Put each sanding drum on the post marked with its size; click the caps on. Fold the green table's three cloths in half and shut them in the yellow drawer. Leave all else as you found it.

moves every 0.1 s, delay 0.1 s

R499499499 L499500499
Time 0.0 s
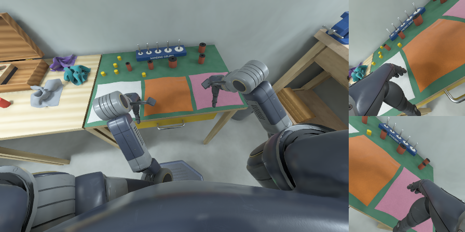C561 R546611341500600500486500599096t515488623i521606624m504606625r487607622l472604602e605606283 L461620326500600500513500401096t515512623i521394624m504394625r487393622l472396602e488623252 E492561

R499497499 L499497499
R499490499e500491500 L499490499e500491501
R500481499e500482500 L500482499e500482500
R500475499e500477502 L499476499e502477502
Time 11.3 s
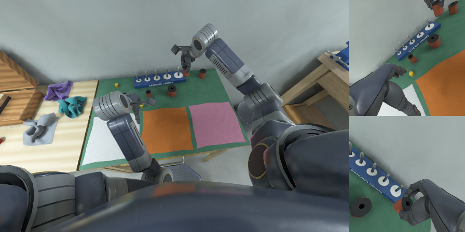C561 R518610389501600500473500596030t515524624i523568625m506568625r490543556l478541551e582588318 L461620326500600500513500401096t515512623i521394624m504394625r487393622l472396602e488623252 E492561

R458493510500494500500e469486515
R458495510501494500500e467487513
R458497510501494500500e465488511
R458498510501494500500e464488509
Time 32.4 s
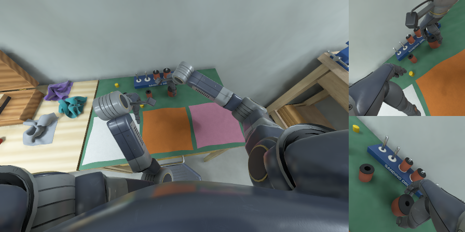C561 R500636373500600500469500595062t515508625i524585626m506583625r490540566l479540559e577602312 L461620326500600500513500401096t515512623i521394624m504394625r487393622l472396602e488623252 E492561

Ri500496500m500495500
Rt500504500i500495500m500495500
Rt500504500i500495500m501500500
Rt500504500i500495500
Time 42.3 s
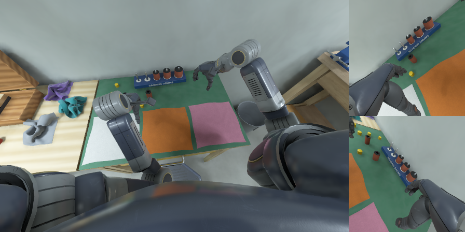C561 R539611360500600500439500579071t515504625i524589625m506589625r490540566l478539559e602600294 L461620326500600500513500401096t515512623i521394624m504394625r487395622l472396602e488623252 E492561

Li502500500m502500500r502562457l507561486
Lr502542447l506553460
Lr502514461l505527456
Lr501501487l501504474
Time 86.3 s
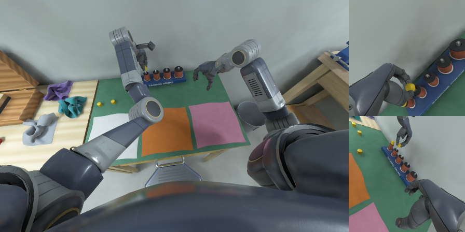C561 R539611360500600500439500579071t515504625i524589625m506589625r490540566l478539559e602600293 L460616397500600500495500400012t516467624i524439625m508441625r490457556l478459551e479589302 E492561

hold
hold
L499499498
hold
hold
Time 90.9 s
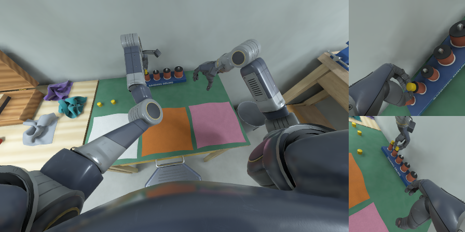C561 R539611360500600500439500579071t515504625i524589625m506589625r490540566l478539559e603600293 L459623398485599494495494400012t514469624i524436626m506448622r490457556l478459551e479591302 E492561

Lt501511500i500489500m501481503r500502504l500500503
Lt501512500i500491500m501476503r500501504l500501503
Lt500508500i500495500m501482502r500502507l501502506
Lm500494501l500501504
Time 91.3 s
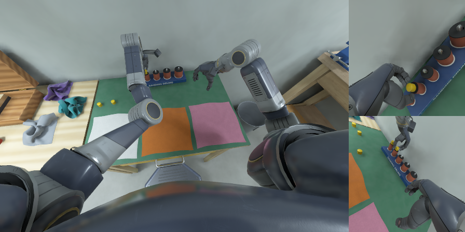C561 R539611360500600500439500579071t515504625i524589625m506589625r490540566l478539559e602600293 L459622398485599495495494400035t515478624i523426626m506431624r490459559l478459553e479591302 E492561

Lm500501500r500500504
Lr500500502l500500502
Lr500500502
hold
Lr500500502l501500501
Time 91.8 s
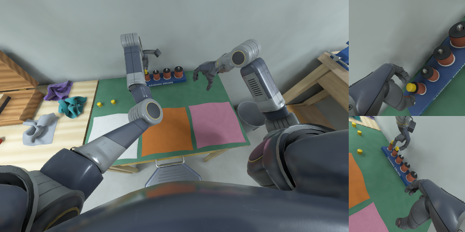C561 R539611360500600500439500579071t515504625i524589625m506589625r490540566l478539559e602600293 L459622398485599495495494400041t515481624i523426626m507425625r490459565l478460558e479591302 E492561

L499498499
L499492499
L499485498l500501501
L497479496
L494477493
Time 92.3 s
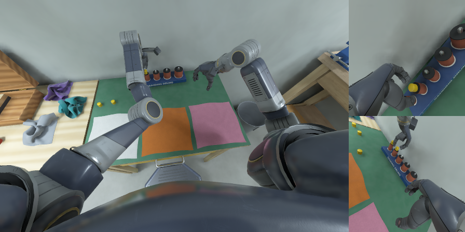C561 R539611360500600500439500579071t515504625i524589625m506589625r490540566l478539559e602600293 L459619398485599495495494400041t515481624i523426626m507425625r490459566l479461559e479589303 E492561

L485484486501498498500
L476493478502496497500
L471499473501495497500
L469501472501495497500e501512493
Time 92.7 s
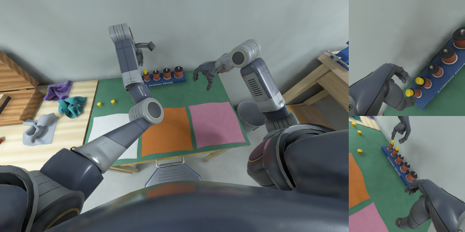C561 R539611360500600500439500579071t515504625i524589625m506589625r490540566l478539559e602600293 L453612392487599496498496400041t515481624i523426626m507425625r490459566l479461560e480590302 E492561

L469503472501495496500e500511494
L469503471501495496500e497511495
L468502471501495497500e495510496
L468502471501495497500
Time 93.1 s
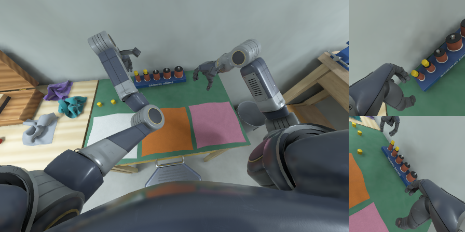C561 R539611360500600500439500579071t515504625i524589625m506589625r490540566l478539559e602600293 L440613380493600497506498400041t515481624i523426626m507425625r490459566l479461560e480596298 E492561

L469502472501495497500
L469504472501495497500
L471509473501496497500
L474515475501496498500
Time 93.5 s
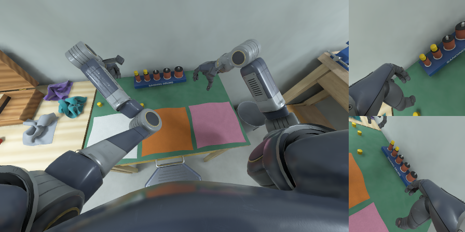C561 R539611360500600500439500579071t515504625i524589625m506589625r490540566l478539559e603600293 L426615368498600499513500401041t515481624i523426626m507425625r490459566l479461560e477600297 E492561

L478522478500496499500e495512492
L481528480500497499500e497514489
L485531484500498500500e496517487
L488533488500498500500e497517485
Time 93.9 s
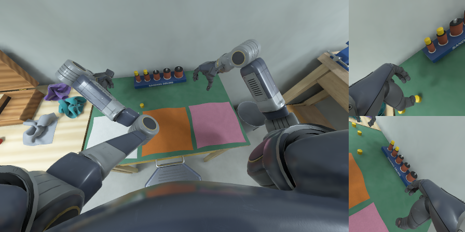C561 R539611360500600500439500579071t515504625i524589625m506589625r490540566l478539559e603601293 L417624359500600500518500402041t515481624i523426626m507425625r490459566l479461560e474607293 E492561

L493531492e498514486
L497527496e499511488
L499521498e500508491
L500515499
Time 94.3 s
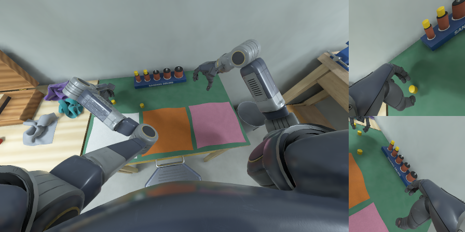C561 R539611360500600500439500579071t515504625i524589625m506589625r490540566l478539559e603601293 L413638356500600500520500402041t515481624i523426626m507425625r490459566l479461560e473613287 E492561

L500508499
hold
hold
Lt500496500i500505500m500504500
Lt500495500m500505500
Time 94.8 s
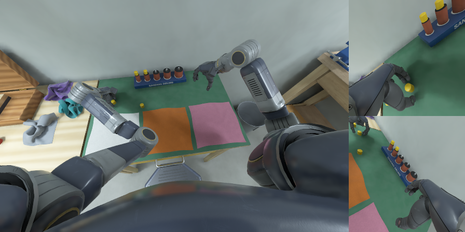C561 R539611360500600500439500579071t515504625i524589625m506589625r490540566l478539559e603601293 L413642356500600500520500402041t515481624i523426626m507425625r490459566l479461560e473615285 E492561

Li500505500
Lt500496500i500506500m500505500
Lt500496500i500505500m500505500
Lt500496500i500506500m500505500
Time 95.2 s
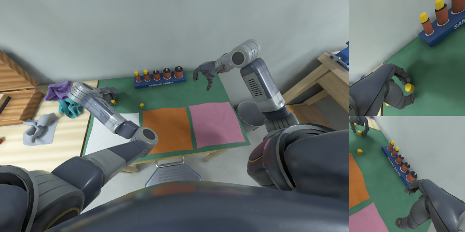C561 R539611360500600500439500579071t515504625i524589625m506589625r490540566l478539559e603601293 L413642356500600500520500402030t515476624i524432626m507431625r490459566l479461560e473615285 E492561

Lt500496500i500506500m500505500
Lt500496500i500506500m500505500
Lt500496500i500506500m500505500
Lt499500500i500502500m500505500
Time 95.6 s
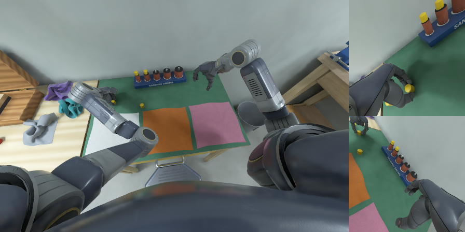C561 R539611360500600500439500579071t515504625i524589625m506589625r490540566l478539559e603601293 L413642356500600500520500402019t515472624i524439626m507437625r490459566l479461560e473615285 E492561

Lt500501500m500505500
Lt500495499i499504499m500501500r500500499
Lt501485497i499507498m499503498r500500497l501499498
Lt502482495i499509497m499504497l501500497
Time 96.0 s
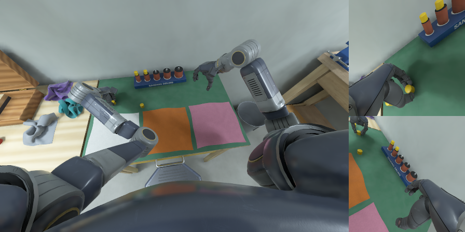C561 R539611360500600500439500579071t515504625i524589625m506589625r490540566l478539559e603601293 L413642356500600500520500402017t515473625i524441626m507441626r490459566l479461560e473615285 E492561

Lm499505497r500500497l501500497
Lt502484495i498510497m500507497r500500497l501500497
Lm500508497r500500497
Lr500500497l500500498
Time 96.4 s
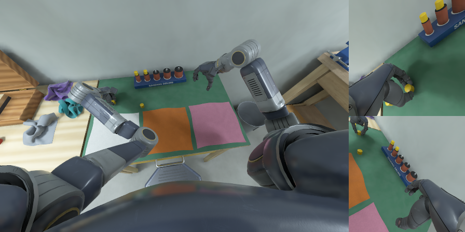C561 R539611360500600500439500579071t515504625i524589625m506589625r490540566l478539559e603601293 L413642356500600500520500402014t515469624i524442626m506440625r490460562l479461556e473615285 E492561

Lr500500497l500500498
L500498499
L501493501r500499497l500499498
L504485503
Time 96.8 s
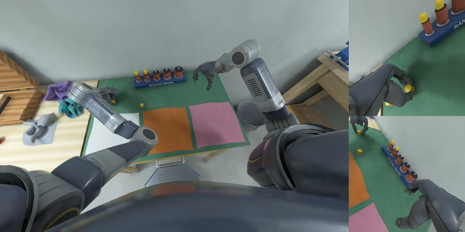C561 R539611360500600500439500579071t515504625i524589625m506589625r490540566l478539559e603601293 L413642356500600500520500402014t515470624i524442626m506440625r490460559l479461554e473615285 E492561

L507476504
L509470505i498510496m500507497r499499499l500499499
L510464507
L511461508e506480517
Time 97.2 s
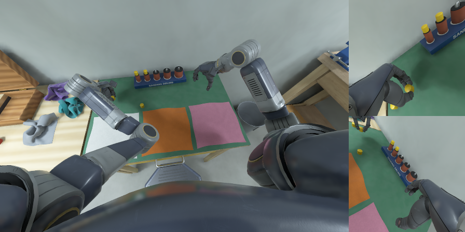C561 R539611360500600500439500579071t515504625i524589625m506589625r490540566l478539559e603601293 L416633358500600500520500402014t515470624i524442626m506440625r490459557l479460552e474611289 E492561

L512462508r500499499l500499499e507478517
L515465510
L519472513500502500500
L523480517500504500500
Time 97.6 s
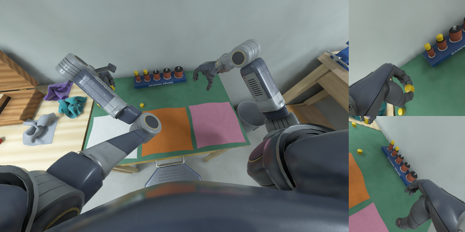C561 R539611360500600500439500579071t515504625i524589625m506589625r490540566l478539559e603601293 L422616362500600500520500402014t515470624i524442626m507440625r490458556l478458551e477602296 E492561

L528490520500505500500
L532496522500506500500
L534499524500507500500
L534499524501507500500e509491501
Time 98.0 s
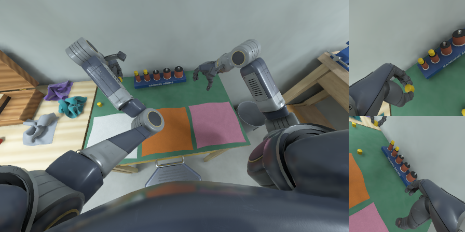C561 R539611360500600500439500579071t515504625i524589625m506589625r490540566l478539559e603600293 L434611371500600500513500401014t515470624i524442626m507440625r490458556l478458551e480598297 E492561

L533500524501506500500
L534499524501506500500t503484495r500499500
L533500524500506500500t503483495i498510496
L533499524500506499500t504482495i498511496m499508497
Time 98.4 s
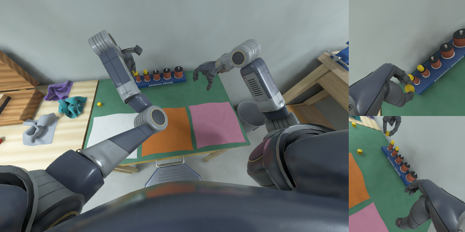C561 R539611360500600500439500579071t515504625i524589625m506589625r490540566l478539559e602601293 L450611382500600500503500400014t515470624i524442626m507441625r490457556l478458551e483594298 E492561

L533499524501507499500t503480494i497512496
L533499524501507500500t503479493m499509496
L533500523501506500500i497513495e500484508
L531501522501506500500e499483508
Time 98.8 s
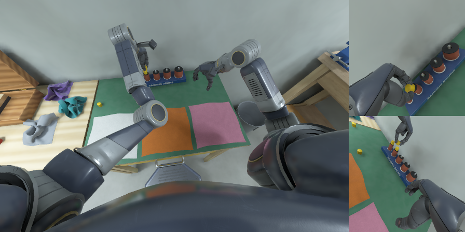C561 R539611360500600500439500579071t515504625i524589625m506589625r490540566l478539559e602600293 L465611393500600499493499400013t516470624i524442626m506441625r490457556l478458551e483589300 E492561

L523507515501504499500
L511514508501502499500
L503516503t503482494i497511496m500507497
L500513500t502485496i497510497m500506498
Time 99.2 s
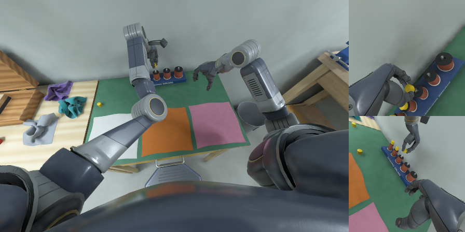C561 R539611360500600500439500579071t515504625i524589625m506589625r490540566l478539559e602601293 L475614401500600500486500401013t516470624i525443626m506441625r490457556l478458551e482585302 E492561

L499507498
L499502498i497510496
hold
hold
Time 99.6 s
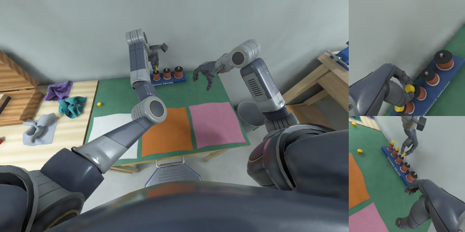C561 R539611360500600500439500579071t515504625i524589625m506589625r490540566l478539559e602601293 L476618401500600500486500401014t516470625i524443626m506441625r490457556l478458551e482587302 E492561

L499500499
L499502498501500501500t502483495
L499504498
L499505498501500500500t502482494
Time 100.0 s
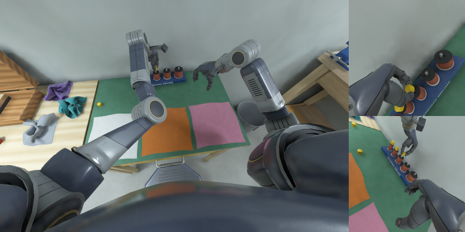C561 R539611360500600500439500579071t515504625i524589625m506589625r490540566l478539559e602601293 L475619401500600501486501401014t515471625i524443626m506441625r490457556l478458551e482588301 E492561

L499504499m500506497
L499504499i498511496
L499503499
L499502498
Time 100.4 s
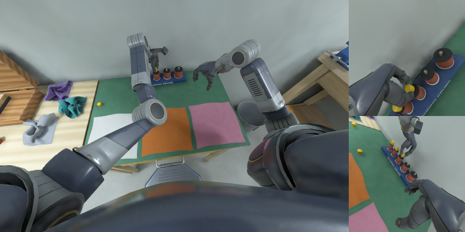C561 R539611360500600500439500579071t515504625i524589625m506589625r490540566l478539559e602601293 L475621401500600502486501401014t516470624i524442626m507441625r490457556l478458551e482589301 E492561

hold
L500500499
hold
hold
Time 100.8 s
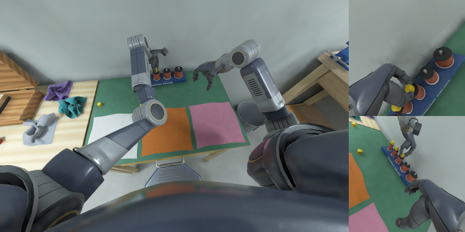C561 R539611360500600500439500579071t515504625i524589625m506589625r490540566l478539559e602601293 L475622401500600501486501401014t515470624i524443626m507441625r490457556l478458551e482590301 E492561

Lt503479493i497512495m499508496
L499500498t504469488i496517493m499513494
L499502498t504467486i496518492m499514493
L499503499
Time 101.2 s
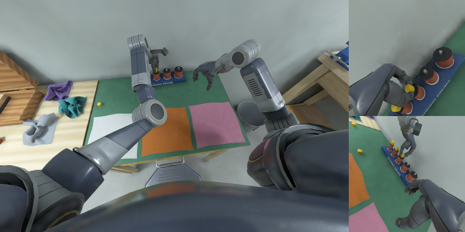C561 R539611360500600500439500579071t515504625i524589625m506589625r490540566l478539559e602601293 L475622401500600502486501401013t516470624i524443626m507441625r490457556l478458551e482590301 E492561

L499503499m498514493
L499504499t505466485i496519492m498515493
L499506499t505463483i495521491m498516492
L499507499t505462481i494521490m498517491
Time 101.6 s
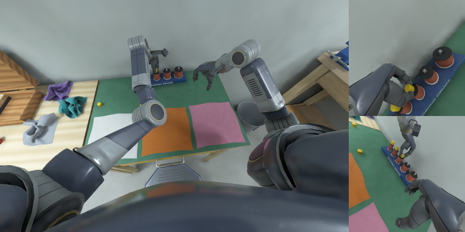C561 R539611360500600500439500579071t515504625i524589625m506589625r490540566l478539559e602601294 L475623401500600502486502401012t516469624i525443626m507441625r490457556l478458551e482590301 E492561

hold
L500506499
Lt507463482i492521490m503513493
hold
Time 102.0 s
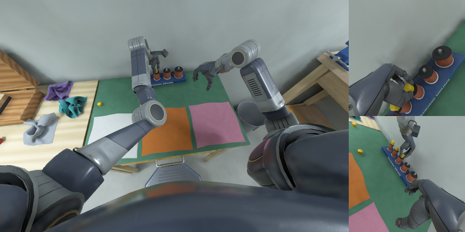C561 R539611360500600500439500579071t515504625i524589625m506589625r490540566l478539559e602601294 L475623401500600502486502401008t515468624i528445625m502446623r490457556l478458551e482591301 E492561

L500506500i492523488
Lt503463482i495525488m498512493
L504505498t501464483m497510495
L503504498t500466485i495523490m497508496
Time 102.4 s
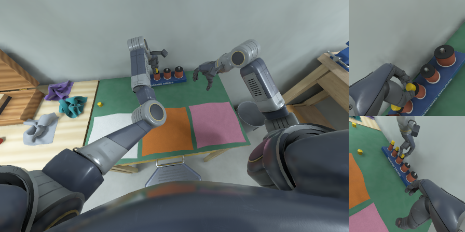C561 R539611360500600500439500579071t515504625i524589625m506589625r490540566l478539559e603601294 L475623402500600502487502401012t519469624i525440627m508445624r490457556l478458551e482591301 E492561

L501503499t502469487i497522491
L500501499t502470488i498521491m500507496
L499499500t502472489i497522491m500507497
L500497500i493520491
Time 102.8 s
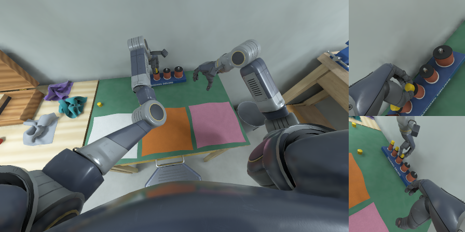C561 R539611360500600500439500579071t515504625i524589625m506589625r490540566l478539559e602601294 L475623401500600502486502401010t516468624i527442626m506444624r490457556l478458551e482591301 E492561

L499496500t502473490i496520491m500506497
hold
L499497500501500500500t503474490
Li493519492
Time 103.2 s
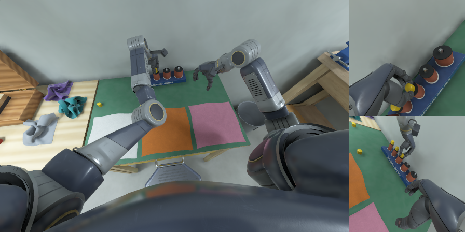C561 R539611360500600500439500579071t515504625i524589625m506589625r490540566l478539559e602601293 L475623401500600501486501401011t516469624i527443626m506444624r490457556l478458551e482590301 E492561

hold
Lt502480494i494515494m500504498
Lt501493498i499506498m500502499
Lt501501500i502501499m500499500
Lt501502500i502499499m500498500
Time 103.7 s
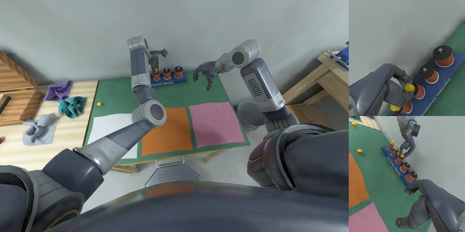C561 R539611360500600500439500579071t515504625i524589625m506589625r490540566l478539559e602601293 L475623401499600501486501401012t515470624i525441626m506444624r490457556l478458551e482590300 E492561

L499497499t500502500i502498500m500496500
Lt500503500i501496500m500496500
Lt500510499i500486499m500487500r500502503l500502504
Lt500512500i499486500m500486501r500501503l500501503
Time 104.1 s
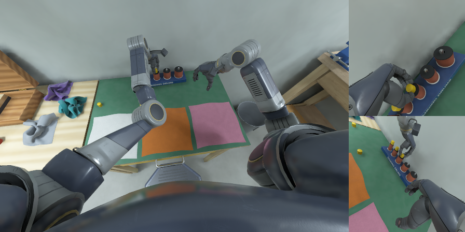C561 R539611360500600500439500579071t515504625i524589625m506589625r490540566l478539559e602601293 L475622401499600502486502401019t515473624i528439626m506440624r490457556l478458551e482590301 E492561

Lt500506500i497490500r500502507l501502506
Lt500501500i497496500r500500504l501500503
Lt500498500i497499500m500498500r500500504l500500503
Lr500500502l500500502
